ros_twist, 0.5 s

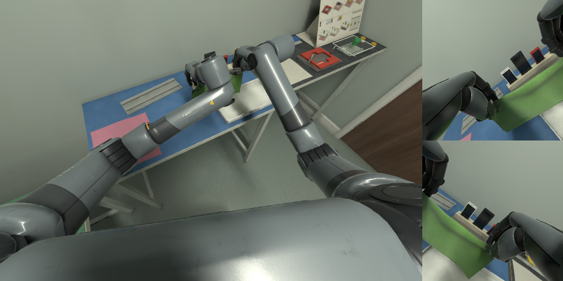R 699 -201 161, 25 10 -96, 90 33 27, 0, tips 21 39 123, 24 51 121, 6 50 120, -13 57 121. L 635 -27 161, 25 10 -96, -90 -33 -27, 0, tips 21 -39 123, 24 -56 124, 6 -51 120, -13 -57 121. Base. Camera 117 -8 591, 50 -7 -86, -13 -99 0

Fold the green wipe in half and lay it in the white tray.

right_twist: {linear: {x: 0.072, y: -0.202, z: -0.008}, angular: {x: 0.10, y: -0.29, z: 0.01}}
right_gripper: {position: 0.000}
right_thumb: {thumb_x: 0.000, thumb_y: 0.000, thumb_z: 0.000}
right_index: {index_x: 0.000, index_y: 0.000, index_z: 0.000}
right_middle: {middle_x: 0.000, middle_y: 0.000, middle_z: 0.000}
right_ring: {ring_x: 0.000, ring_y: 0.000, ring_z: 0.000}
left_twist: {linear: {x: 0.071, y: -0.206, z: -0.009}, angular: {x: 0.10, y: -0.28, z: 0.02}}
left_gripper: {position: 0.000}
left_thumb: {thumb_x: 0.000, thumb_y: 0.000, thumb_z: 0.000}
left_index: {index_x: 0.000, index_y: 0.000, index_z: 0.000}
left_middle: {middle_x: 0.000, middle_y: 0.000, middle_z: 0.000}
left_ring: {ring_x: 0.000, ring_y: 0.000, ring_z: 0.000}
cmd_vel: {linear: {x: 0.000, y: 0.000}, angular: {z: 0.000}}
